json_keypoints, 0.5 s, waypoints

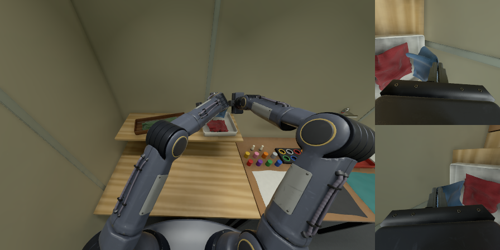R 716 -264 414, 83 9 -56, -56 -1 -83, 3. L 714 -153 415, 83 -6 -56, 56 1 83, 3. Base. Head 0 42. Camera 58 -2 836, 74 0 -67, 0 -100 0
{"right": {"points": [617.2, -274.9, 480.5, 722.7, -264.0, 423.3, 709.9, -264.4, 404.2]}, "left": {"points": [614.9, -146.5, 481.7, 720.7, -153.4, 424.4, 707.9, -153.6, 405.4]}, "base": [0.0, 0.0, 0.000], "head": [-0.001, 0.735]}

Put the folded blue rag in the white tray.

{"right": {"points": [653.2, -261.7, 452.1, 761.3, -250.6, 399.8, 749.5, -250.9, 380.3]}, "left": {"points": [650.7, -133.5, 453.6, 758.9, -140.3, 401.0, 747.6, -140.4, 382.3]}, "base": [0.0, 0.1, 0.000], "head": [-0.001, 0.736]}
